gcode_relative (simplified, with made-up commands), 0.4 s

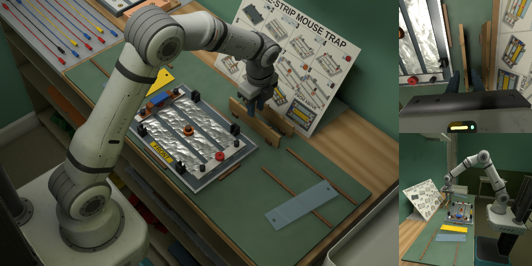R 606 -17 100, 0 0 -100, 100 3 0, 26. Base. Camera -121 -663 1181, 39 49 -78, 77 -63 -1

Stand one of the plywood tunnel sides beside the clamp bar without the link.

G91 G1 X-0.3 Y0.7 Z-35.2 A0.2 B-0.1 C0.4 S26.0
